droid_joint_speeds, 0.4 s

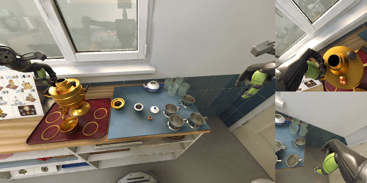R joints 125 93 -85 124 79 -105 52, 341 -441 303, -1 -1 -100, 88 -48 0, 38, tips 15 10 124, 15 84 125, 6 43 74, -10 40 66, -22 39 60. L joints 122 65 -113 89 83 -65 33, 555 409 243, 0 1 -100, -99 -13 0, 22, tips 15 -28 124, 24 -65 125, 6 -66 125, -10 -40 66, -21 -39 60. Torso joints 330. Base. Head -6 42. Camera 104 -8 545, 74 -7 -67, -10 -100 0

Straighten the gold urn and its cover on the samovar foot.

[0.00, 0.00, 0.00, 0.00, 0.00, 0.00, 0.00, 0.60, 0.000, 0.000, 0.000, 0.000, 0.000, 0.000, 0.000, 0.000, 0.000, 0.000, 0.000, 0.000, 0.000, 0.000, 0.000, 0.03, 0.01, -0.01, 0.09, -0.11, -0.08, 0.23, 0.98, 0.006, -0.056, -0.022, -0.005, 0.032, -0.009, -0.003, 0.030, -0.012, 0.000, 0.000, -0.010, -0.001, 0.000, -0.010, 0.000, 0.000, 0.000, 0.000, 0.00, 0.00]
